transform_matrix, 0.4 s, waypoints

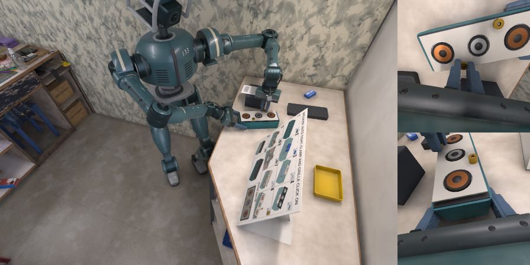R 329 268 18, 36 81 -47, 91 -41 0, 80. L 347 376 74, 0 -1 -100, -76 -65 0, 12. Base. Camera 987 -227 830, -63 23 -74, 40 91 -6
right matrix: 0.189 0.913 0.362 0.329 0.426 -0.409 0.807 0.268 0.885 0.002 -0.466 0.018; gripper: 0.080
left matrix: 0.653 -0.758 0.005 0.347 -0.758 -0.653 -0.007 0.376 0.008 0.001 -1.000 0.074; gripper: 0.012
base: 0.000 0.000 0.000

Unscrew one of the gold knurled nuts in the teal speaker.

right matrix: 0.185 0.913 0.363 0.329 0.419 -0.407 0.812 0.268 0.889 0.002 -0.458 0.017; gripper: 0.070
left matrix: 0.164 -0.986 0.001 0.347 -0.986 -0.164 -0.008 0.376 0.008 0.001 -1.000 0.074; gripper: 0.027
